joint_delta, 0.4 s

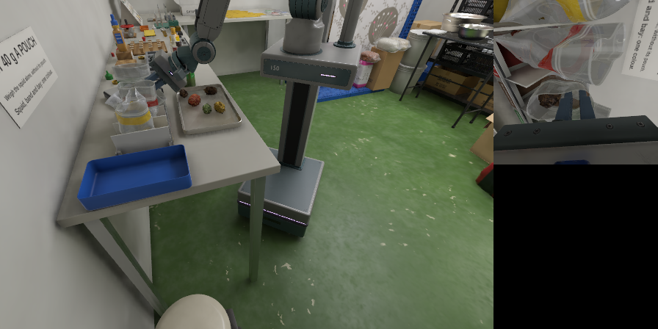R joints 8 50 -27 120 27 -38 94, 522 -381 947, 44 -75 -50, 39 -34 85, 11. Torso joints 602. Base. Camera 1029 191 1236, -69 -30 -66, -40 92 0

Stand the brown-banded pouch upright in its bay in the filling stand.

R489526497504520433509503 B500500500
